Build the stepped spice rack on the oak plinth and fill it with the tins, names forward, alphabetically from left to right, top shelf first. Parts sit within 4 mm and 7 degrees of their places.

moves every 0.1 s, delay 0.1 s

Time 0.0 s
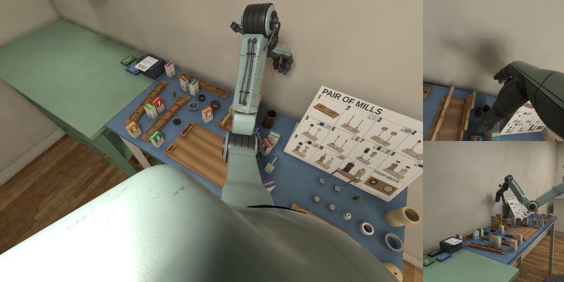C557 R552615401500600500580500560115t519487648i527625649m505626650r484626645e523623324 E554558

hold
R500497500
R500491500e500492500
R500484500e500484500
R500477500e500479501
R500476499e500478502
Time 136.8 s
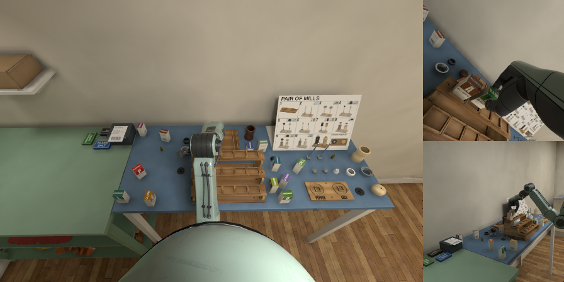C550 R505652376525595519497481598014t520533649i521578650m508554575r487552568e501661273 E505550

R500502499500499500500t501508498i501492498
R501504498499498500500t501507498i501493498
R501504498
R500504500t501509498
R500505500t501512498i501490498r500499500
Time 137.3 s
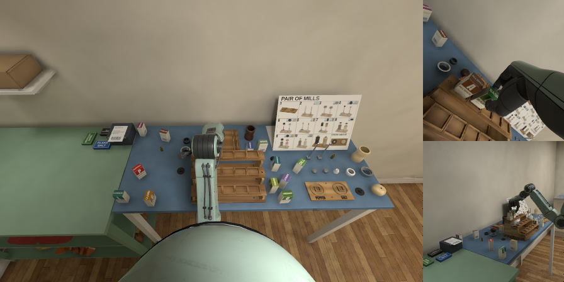C550 R505653375525595519496482598014t520533648i521578650m508554575r487552568e501662272 E505550

R500506500t502516496i502486496
R500506500
R500505500t501513497i502487497
Rt501511497i502489497
Ri501489497
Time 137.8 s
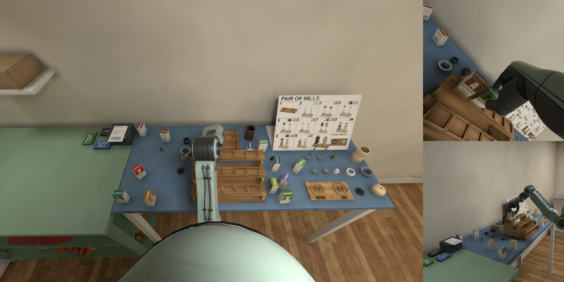C550 R505656376525595519496482598013t520534648i521578650m508554575r487551568e501662270 E505550

Rt501509498i501490497
Ri501491498
Rt501507499i501493499
Rt500502500i500498500
Rt500499500i500499500
Ri500500499
Rt500499500
Rt500499500i500501500
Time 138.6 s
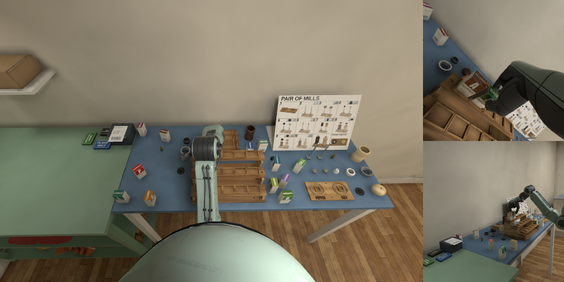C550 R505656375525595519496482598016t519532649i520579650m508554575r487551568e501662270 E505550

Rt501497500i500503500
Rt500493500i499508500m500499504r500499503
Rt500491500i499510500m500498508r500498507
Rm500498509r500497508
Rt500496500m500499508r500498507
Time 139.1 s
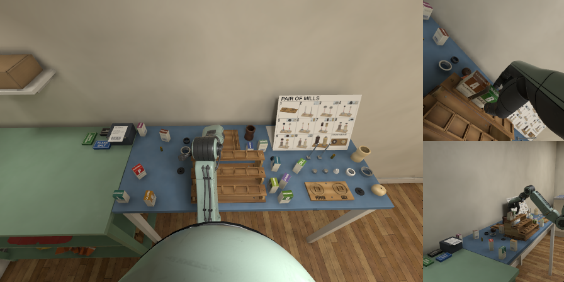C550 R505656375525595519496482598028t519523649i519590650m508552583r487549574e501662270 E505550

Rm500500506r500499505
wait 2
Rm500501501r500500501
hold
R500499500
hold
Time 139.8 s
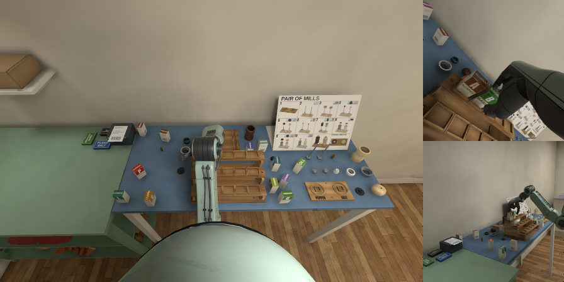C550 R505656375525595519496482598031t519522649i519591650m508553589r487548579e501662270 E505550

R500499500
R500499500
R500496500
R500484499
R499473499500498500500
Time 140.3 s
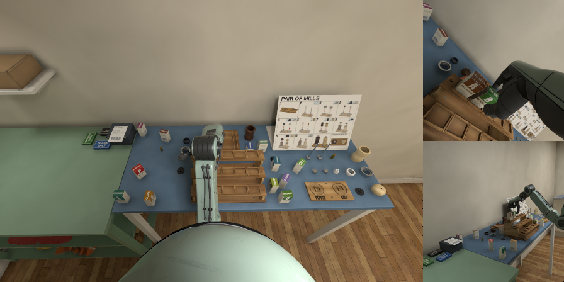C550 R505653375525595519496482598031t519522649i519591650m508553589r487548579e501662273 E505550

R493473497500493501500
R487479494499488502500
R483485491499485502500
R479492490499483503500
R475497488499482503500
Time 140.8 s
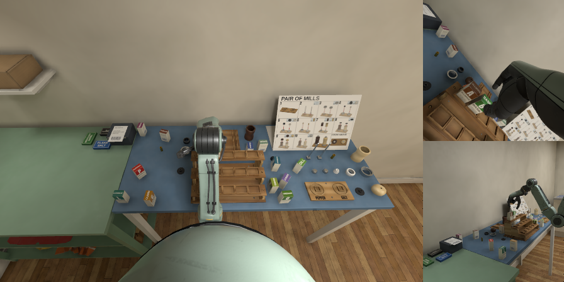C550 R498643372519596522477482596031t519522649i519591650m508553589r487548579e502660278 E505550

R473501487498482503500
R470504485498482504500
R467507483498481504500
R465510482498481503500
R464512481498482503500
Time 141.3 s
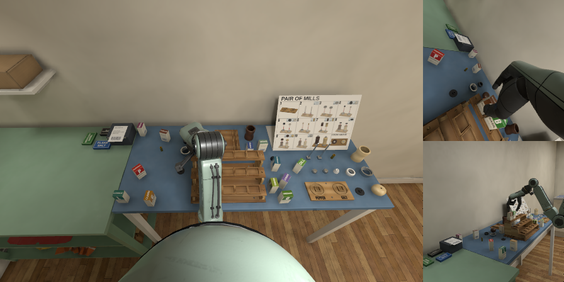C550 R482645364506597524446483582031t519522649i519591650m508553589r487548579e502661276 E505550

R462515480497482503500
R461518479497482503500
R462519479497481503500
R463520479497481503500
R464522479497482503500
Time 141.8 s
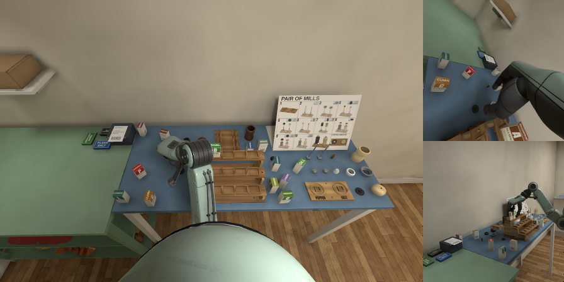C550 R459654351493598519420483557031t519522649i519591650m508553589r487548579e500663267 E505550

R465524479497482503500
R466524481497482503500
R469524482497482503500
R473524483497481503500
R476524485496482502500
